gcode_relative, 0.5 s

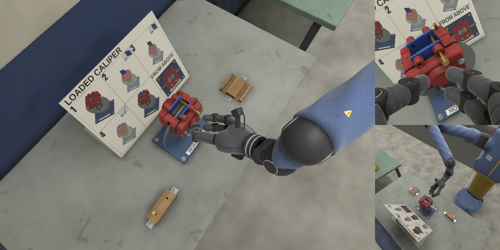R 808 -190 223, 79 1 -61, -29 -87 -40, 20, tips 0 -22 176, 15 21 178, -15 20 178. Base. Camera 636 44 926, 27 -27 -92, -73 -68 -1

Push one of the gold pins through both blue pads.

G91 G1 X19.4 Y2.4 Z3.9 A0.0 B0.0 C0.0 S20.3
